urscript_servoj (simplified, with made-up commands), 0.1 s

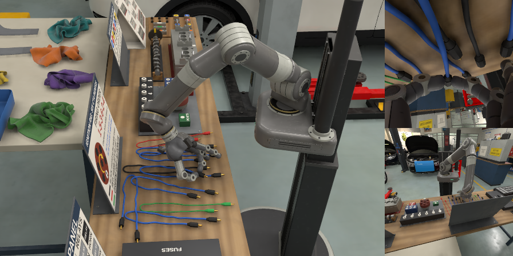R joints -53 48 -34 111 19 88 78, 346 248 30, -61 10 -79, -34 -93 14, 9, tips 0 -19 158, 30 100 174, 0 14 161, -30 100 175. Torso joints 812. Base. Camera 198 1501 1171, 11 -79 -60, -99 -17 3
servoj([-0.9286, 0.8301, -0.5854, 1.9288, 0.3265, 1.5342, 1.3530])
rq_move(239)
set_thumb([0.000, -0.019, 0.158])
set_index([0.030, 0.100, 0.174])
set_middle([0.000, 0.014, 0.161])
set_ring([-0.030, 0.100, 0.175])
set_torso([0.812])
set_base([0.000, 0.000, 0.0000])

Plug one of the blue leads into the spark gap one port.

servoj([-0.9226, 0.8146, -0.5910, 1.9188, 0.2999, 1.5576, 1.3545])
rq_move(255)
set_thumb([0.000, -0.012, 0.154])
set_index([0.030, 0.097, 0.176])
set_middle([0.000, 0.001, 0.153])
set_ring([-0.030, 0.097, 0.175])
set_base([0.000, 0.000, -0.0005])
